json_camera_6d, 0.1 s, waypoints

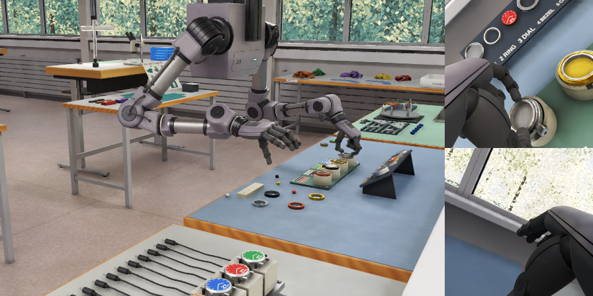R 177 13 1475, 59 81 0, 61 -44 -67, 96, tips 15 -12 123, 26 105 124, 5 106 125, -16 106 122, -40 102 103. L 508 27 2012, 0 97 25, -76 -16 63, 22, tips 16 -21 108, 23 -71 109, 5 -44 66, -12 -41 59, -27 -39 54. Base. Camera 563, 1 -97 -24
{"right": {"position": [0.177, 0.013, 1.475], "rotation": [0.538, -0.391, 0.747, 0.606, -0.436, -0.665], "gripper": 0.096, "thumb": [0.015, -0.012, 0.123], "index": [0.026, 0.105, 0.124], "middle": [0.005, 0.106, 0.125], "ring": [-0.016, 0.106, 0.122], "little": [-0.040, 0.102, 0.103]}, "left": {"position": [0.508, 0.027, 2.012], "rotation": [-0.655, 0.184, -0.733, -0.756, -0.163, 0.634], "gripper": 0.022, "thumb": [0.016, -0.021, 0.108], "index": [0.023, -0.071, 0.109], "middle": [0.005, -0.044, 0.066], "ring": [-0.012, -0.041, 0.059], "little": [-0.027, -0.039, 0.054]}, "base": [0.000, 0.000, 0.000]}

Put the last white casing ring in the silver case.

{"right": {"position": [0.177, 0.013, 1.475], "rotation": [0.540, -0.391, 0.746, 0.608, -0.431, -0.666], "gripper": 0.096, "thumb": [0.015, -0.012, 0.123], "index": [0.026, 0.105, 0.124], "middle": [0.005, 0.106, 0.125], "ring": [-0.016, 0.106, 0.122], "little": [-0.040, 0.102, 0.103]}, "left": {"position": [0.507, 0.029, 2.013], "rotation": [-0.660, 0.179, -0.729, -0.751, -0.162, 0.640], "gripper": 0.007, "thumb": [0.016, -0.023, 0.108], "index": [0.023, -0.067, 0.108], "middle": [0.005, -0.044, 0.066], "ring": [-0.011, -0.041, 0.059], "little": [-0.027, -0.038, 0.055]}, "base": [0.000, 0.000, 0.000]}
